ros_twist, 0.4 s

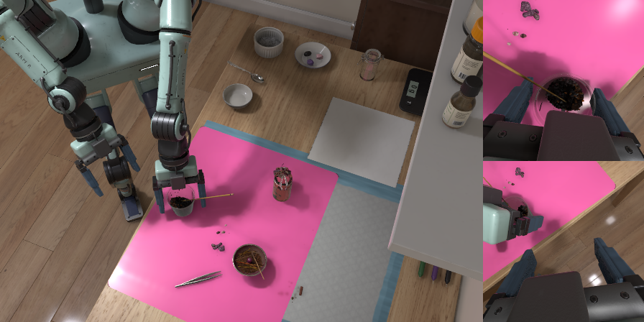R 429 -105 121, 52 16 -84, 30 -96 0, 91. L 506 21 34, 36 -9 -93, -24 -97 0, 90. Camera 1136 -90 1177, -50 21 -84, 40 92 0

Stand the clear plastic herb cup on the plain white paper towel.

right_twist: {linear: {x: 0.000, y: 0.000, z: 0.000}, angular: {x: 0.00, y: 0.00, z: 0.00}}
right_gripper: {position: 0.091}
left_twist: {linear: {x: 0.000, y: 0.000, z: 0.000}, angular: {x: 0.00, y: 0.00, z: 0.00}}
left_gripper: {position: 0.087}
